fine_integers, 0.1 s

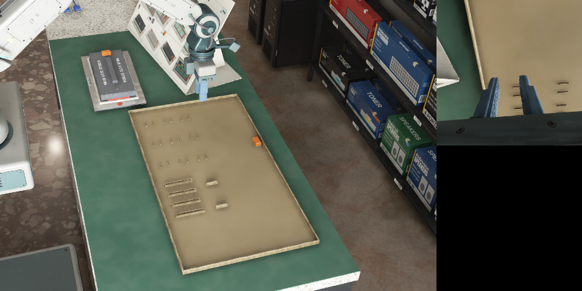R 641 50 74, 1 1 -100, -1 -100 -1, 26. Base. Camera 219 -1300 1105, 25 71 -65, 95 -30 4
64076,4982,7439,-31329,179,-108,2603,0,0,0

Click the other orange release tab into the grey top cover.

67285,173,7435,-31346,183,-161,2603,10,3,3
